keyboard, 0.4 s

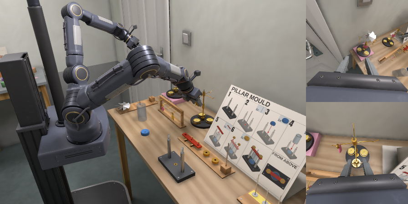R 196 557 1077, 45 82 36, 63 0 -78, 32. L -77 391 1523, 74 66 -10, -14 0 -99, 50. Camera 699, -3 45 89, 100 6 0

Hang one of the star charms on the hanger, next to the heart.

R> a6 w13 e15 x3
